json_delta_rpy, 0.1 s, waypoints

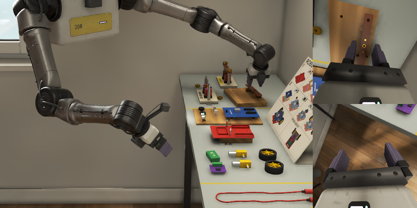R 596 -153 905, 6 66 -74, 99 -15 -5, 94. L 455 640 904, -38 28 -88, 60 80 -1, 42. Base. Camera 1554 -1152 1557, -65 68 -35, 72 69 0

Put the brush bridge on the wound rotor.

{"right": {"position": {"x": -0.3, "y": -0.1, "z": -0.1}}, "left": {"position": {"x": -5.1, "y": 3.8, "z": -17.9}, "rotation": {"roll": 0.1, "pitch": 0.0, "yaw": -0.7}}}
